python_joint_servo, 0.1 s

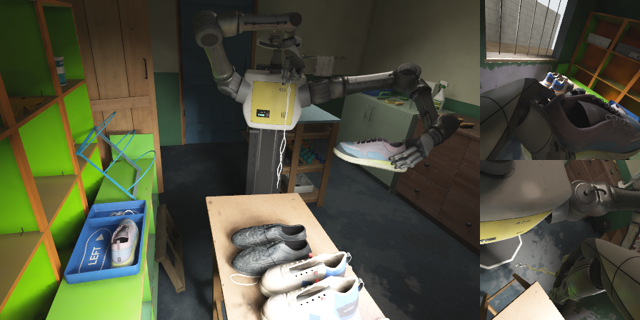R joints 124 40 -59 114 -57 79 164, 271 51 668, 43 -23 -88, -41 82 -41, 0, tips 16 36 137, 22 43 119, 7 47 80, -11 43 72. L joints 91 104 -126 93 7 54 131, 524 455 462, -17 -78 -60, -98 21 0, 66, tips 11 -5 134, 27 -87 136, 6 -88 136, -12 -91 131. Torso joints 685. Base. Camera 1520 -60 869, -90 -6 -43, -9 100 5
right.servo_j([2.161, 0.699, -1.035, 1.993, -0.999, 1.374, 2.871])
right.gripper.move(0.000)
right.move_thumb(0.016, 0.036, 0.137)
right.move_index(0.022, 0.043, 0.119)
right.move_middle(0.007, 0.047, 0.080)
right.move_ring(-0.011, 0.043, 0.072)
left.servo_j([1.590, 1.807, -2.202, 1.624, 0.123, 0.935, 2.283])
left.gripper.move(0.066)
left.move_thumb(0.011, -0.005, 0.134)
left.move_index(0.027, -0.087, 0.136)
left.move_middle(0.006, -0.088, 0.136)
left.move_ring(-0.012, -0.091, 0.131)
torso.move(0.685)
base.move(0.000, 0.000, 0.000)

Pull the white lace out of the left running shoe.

right.servo_j([2.162, 0.698, -1.034, 1.992, -0.998, 1.374, 2.872])
right.move_thumb(0.017, 0.042, 0.135)
right.move_index(0.021, 0.039, 0.116)
left.servo_j([1.589, 1.806, -2.203, 1.620, 0.127, 0.940, 2.284])
left.gripper.move(0.051)
left.move_thumb(0.015, -0.058, 0.121)
left.move_index(0.023, -0.059, 0.130)
left.move_middle(0.006, -0.070, 0.131)
left.move_ring(-0.011, -0.085, 0.131)
